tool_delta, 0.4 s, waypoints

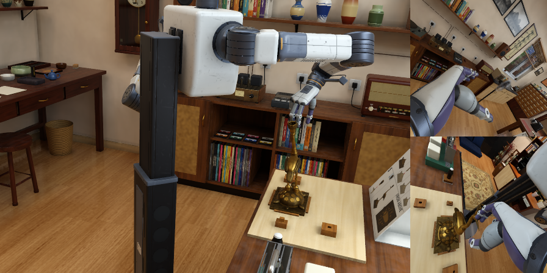R 391 450 1475, 0 100 1, -77 0 -64, 50, tips 15 14 124, 24 79 126, 6 79 125, -10 40 66, -21 39 60. L -9 249 1954, 97 14 -19, -20 4 -98, 96, tips 15 12 123, 21 -106 124, 4 -106 125, -13 -107 122, -28 -104 102. Base. Camera 782, 2 34 94, 100 -6 0

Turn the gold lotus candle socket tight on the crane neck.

R501501500499501418501t500500500i500500500m501501500r500500500l500500500 L500501499500500500500 B500500500
